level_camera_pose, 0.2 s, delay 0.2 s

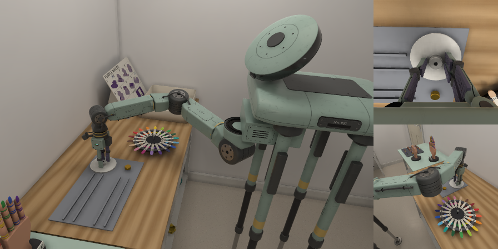R -340 821 1033, 0 100 0, 14 0 99, 41. Base. Camera 853, 3 50 87, 100 -7 0
R415705508500600500514500599041 B500500500

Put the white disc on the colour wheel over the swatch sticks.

R415705508500600500514500599030
